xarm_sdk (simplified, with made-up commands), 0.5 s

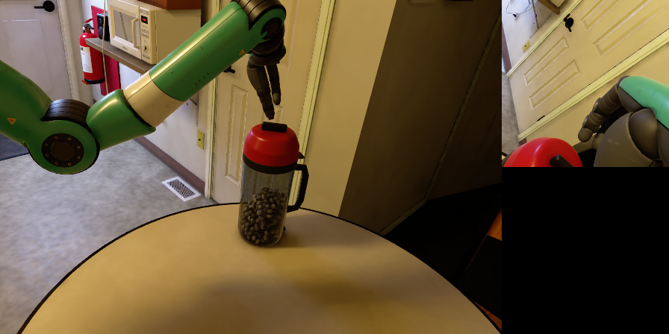R 758 -229 1134, 30 -11 -95, 73 66 16, 38, tips 21 29 153, 30 87 155, 6 87 154. Camera 147 -730 1423, 65 57 -50, 70 -71 9
arm.set_servo_cartesian([758.4, -228.9, 1133.8, 170.7, 15.9, 129.5])
arm.set_gripper_position(270)
arm.move_thumb(20.8, 28.8, 153.3)
arm.move_index(29.7, 86.8, 154.8)
arm.move_middle(5.6, 87.0, 154.3)

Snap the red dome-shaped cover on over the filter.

arm.set_servo_cartesian([698.9, -208.6, 1163.7, 165.8, 22.6, 128.1])
arm.set_gripper_position(322)
arm.move_thumb(20.8, 25.2, 153.2)
arm.move_index(29.7, 90.5, 154.7)
arm.move_middle(5.7, 90.4, 154.3)
